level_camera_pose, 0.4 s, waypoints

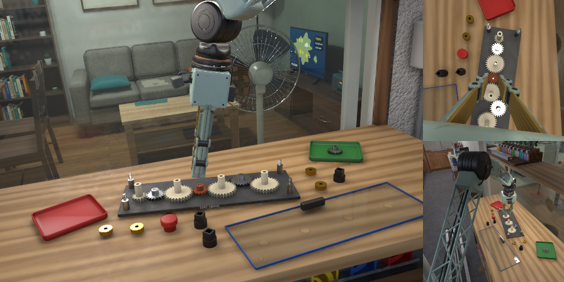R -60 403 882, -20 98 -3, -7 1 100, 32. Base. Camera 495, -3 36 93, 100 7 0
R485601470480598497493501600032 B500500500

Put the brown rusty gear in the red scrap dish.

R485611471479598499493500600032
